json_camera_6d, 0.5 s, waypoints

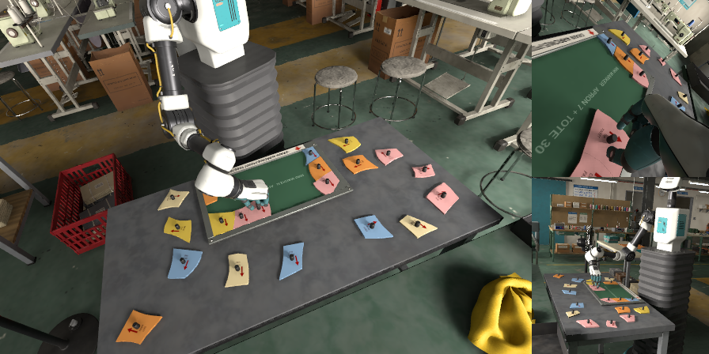R -25 87 887, 15 67 73, 89 -41 20, 17, tips 15 24 125, 15 69 126, 7 43 68, -10 42 60, -22 41 55. Base. Camera 737, -13 -68 -72
{"arm": {"position": [-0.025, 0.087, 0.887], "rotation": [-0.433, -0.620, 0.655, 0.889, -0.413, 0.197], "gripper": 0.017, "thumb": [0.015, 0.024, 0.125], "index": [0.015, 0.069, 0.126], "middle": [0.007, 0.043, 0.068], "ring": [-0.010, 0.042, 0.060], "little": [-0.022, 0.041, 0.055]}, "base": [0.000, 0.000, 0.000]}

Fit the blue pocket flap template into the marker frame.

{"arm": {"position": [-0.008, 0.095, 0.835], "rotation": [-0.225, -0.693, 0.685, 0.963, -0.264, 0.050], "gripper": 0.019, "thumb": [0.015, 0.023, 0.125], "index": [0.015, 0.071, 0.126], "middle": [0.007, 0.042, 0.072], "ring": [-0.010, 0.042, 0.063], "little": [-0.022, 0.039, 0.059]}, "base": [0.000, 0.000, 0.000]}
